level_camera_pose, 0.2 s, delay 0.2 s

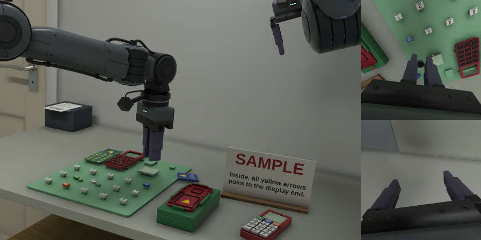R 308 43 1063, 39 91 15, -90 34 28, 94. L -43 327 966, 0 100 0, -54 0 84, 19. Base. Camera 406, 2 24 97, 100 -8 0
R577511516539591515410534528094 L489582492500600500446500584019 B500500500

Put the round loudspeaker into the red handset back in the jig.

L506580474500600500420500560013
